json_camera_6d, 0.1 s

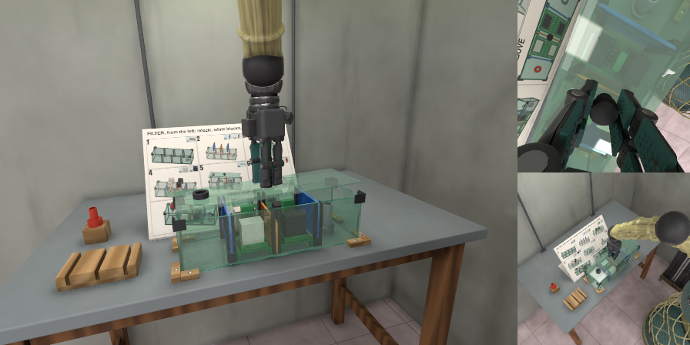R 18 8 617, 4 96 27, 44 22 -87, 27. Base. Camera 341, -3 -96 -27
{"arm": {"position": [0.018, 0.008, 0.617], "rotation": [0.895, -0.153, 0.419, 0.444, 0.223, -0.868], "gripper": 0.027}, "base": [0.000, 0.000, 0.000]}

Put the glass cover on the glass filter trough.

{"arm": {"position": [0.019, 0.008, 0.616], "rotation": [0.899, -0.141, 0.414, 0.436, 0.223, -0.872], "gripper": 0.000}, "base": [0.000, 0.000, 0.000]}
